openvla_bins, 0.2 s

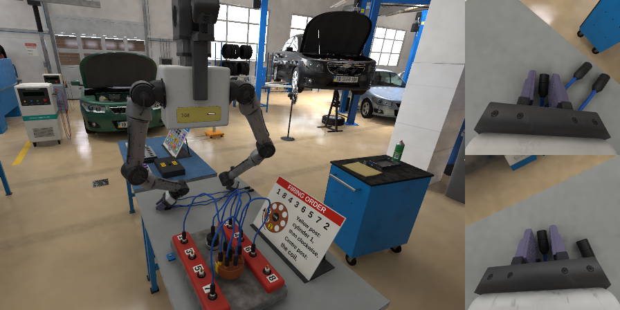R -430 300 1447, -77 63 6, -23 -37 90, 27. L 16 213 1708, 35 36 87, 88 20 -44, 25. Base. Camera 849, 4 -93 -37

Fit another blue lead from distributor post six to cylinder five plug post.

128 128 128 128 128 128 0 128 128 128 128 128 128 1 128 128 128
